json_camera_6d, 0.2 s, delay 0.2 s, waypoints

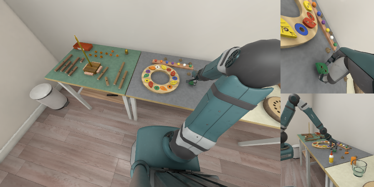R 424 -91 768, 28 54 80, 14 -84 52, 22, tips 16 20 124, 15 69 125, 7 44 65. Base. Camera 628, 0 -53 -85
{"arm": {"position": [0.424, -0.091, 0.768], "rotation": [-0.950, 0.031, 0.310, 0.142, -0.843, 0.519], "gripper": 0.022, "thumb": [0.016, 0.020, 0.124], "index": [0.015, 0.069, 0.125], "middle": [0.007, 0.044, 0.065]}, "base": [0.000, 0.000, 0.000]}

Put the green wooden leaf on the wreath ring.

{"arm": {"position": [0.370, -0.121, 0.743], "rotation": [-0.959, 0.117, 0.258, 0.037, -0.851, 0.523], "gripper": 0.006, "thumb": [0.016, 0.026, 0.123], "index": [0.016, 0.062, 0.124], "middle": [0.007, 0.044, 0.067]}, "base": [0.000, 0.000, -0.001]}
